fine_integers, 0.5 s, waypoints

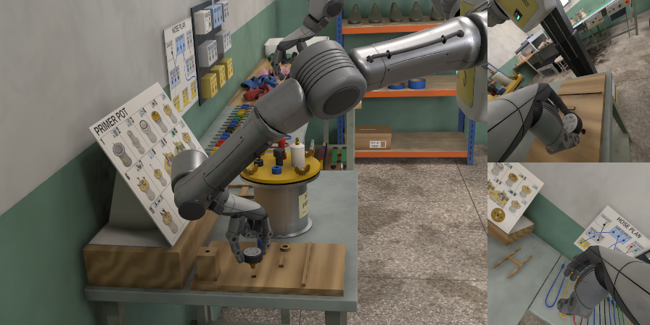R 562 -371 302, 0 0 -100, 100 1 0, 44, tips 14 20 134, 26 81 135, 7 81 136, -11 44 71. L 586 323 70, -2 -2 -100, 76 65 -3, 22, tips 14 -25 134, 16 -77 135, 7 -49 68, -11 -47 60. Base. Camera 365 1463 687, 18 -92 -34, -98 -17 -6
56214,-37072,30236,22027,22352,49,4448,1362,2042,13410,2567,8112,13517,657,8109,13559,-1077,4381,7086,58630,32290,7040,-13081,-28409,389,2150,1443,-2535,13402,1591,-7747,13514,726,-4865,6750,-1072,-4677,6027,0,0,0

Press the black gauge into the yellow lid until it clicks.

56250,-37147,30224,22026,22349,45,4455,1379,2061,13408,2560,8139,13509,655,8115,13555,-1077,4371,7061,59977,17327,19770,-13090,-28408,329,638,1641,-6024,12104,2191,-4145,12213,726,-4815,6829,-1071,-4685,6030,12,0,-1
